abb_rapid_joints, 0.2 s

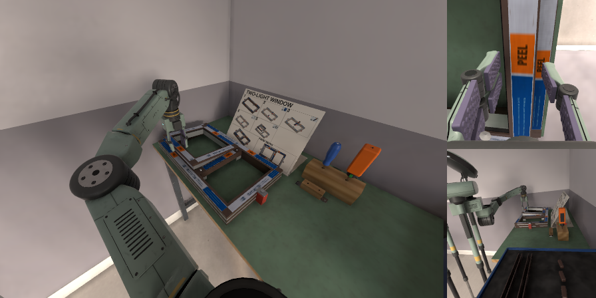R joints -74 100 78 65 -95 -105 127, 693 411 101, 0 0 -100, -87 50 0, 47. Torso joints 612. Base. Camera 238 29 505, 75 27 -61, 33 -94 0
MoveAbsJ [-74.4,100.4,78.4,65.2,-94.7,-105.0,127.5], vmax, fine, tool0;
g_MoveTo 46.6;
Set_torso [611.6];
Set_base [0.0,0.0,0.0];

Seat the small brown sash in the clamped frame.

MoveAbsJ [-74.4,100.4,78.3,65.3,-94.7,-105.0,127.3], vmax, fine, tool0;
g_MoveTo 6.7;
Set_base [0.2,0.1,0.0];
